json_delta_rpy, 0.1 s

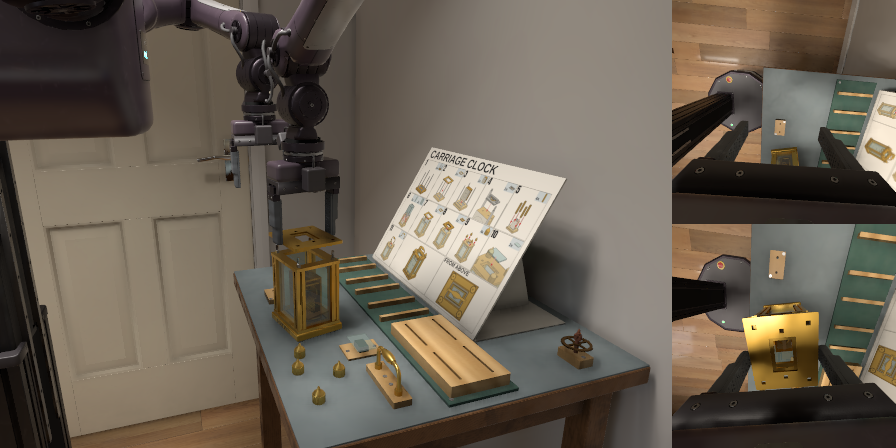R 360 3 173, -1 0 -100, 98 21 -1, 88. L 331 229 222, 0 0 -100, 100 1 0, 91. Base. Camera 169 -739 411, 30 91 -28, 95 -32 0

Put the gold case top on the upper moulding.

{"right": {"position": {"x": -0.4, "y": -0.1, "z": -0.9}, "grip": 0.71}}
